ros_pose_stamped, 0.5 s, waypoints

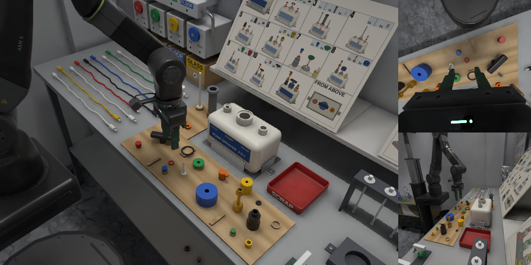R 412 -226 890, -1 0 -100, 31 95 0, 47. Base. Camera -50 -762 1510, 56 52 -65, 69 -73 1
pose: {position: {x: 0.4123, y: -0.2256, z: 0.8899}, orientation: {x: -0.157, y: -0.988, z: 0.000, w: 0.005}}
gripper: {position: 0.0470}
base: {forward: 0.0000, left: 0.0000, turn_left: 0.000}

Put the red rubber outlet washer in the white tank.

pose: {position: {x: 0.4159, y: -0.2192, z: 0.8159}, orientation: {x: -0.169, y: -0.986, z: -0.001, w: 0.001}}
gripper: {position: 0.0330}
